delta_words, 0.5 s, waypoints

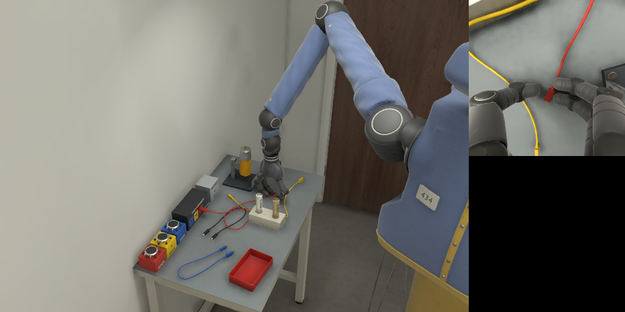R 139 1238 1602, 4 100 -5, -68 7 73, 21, tips 0 -23 159, 15 19 158, -15 22 160. Base. Camera 1243, -1 54 84, 100 2 0

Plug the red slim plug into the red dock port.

R left 3 up 13 near 3 tipaway 0 open 4t500501500i500509504m500499500 B500500500
